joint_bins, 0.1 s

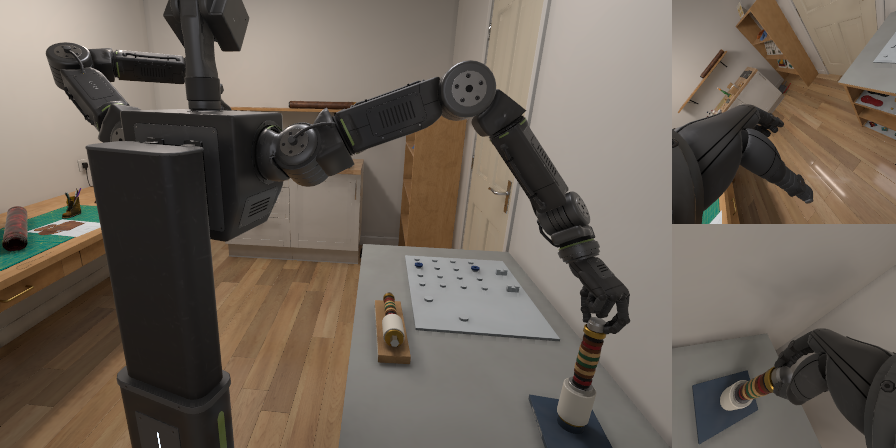R joints 145 55 122 81 -56 30 -71, 154 -759 250, 0 0 -100, -67 -75 0, 18, tips 7 24 103, 20 51 104, 6 58 106, -9 36 47, -18 35 43. L joints -9 121 31 125 98 -63 52, 443 264 513, 0 0 -100, -100 0 0, 81, tips 13 10 103, 18 -89 104, 3 -89 105, -11 -90 102, -24 -88 86. Torso joints 860. Base. Camera -583 -546 626, 88 36 -31, 38 -92 2

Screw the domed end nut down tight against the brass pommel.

128 128 129 127 129 130 128 9 129 130 126 128 128 128 128 127 127 128 128 128 128 128 128 128 128 128 128 128 128 128 255 128 128 128 128 128 128 128 128 128 128 128 128 128 128 128 128 128 128 128
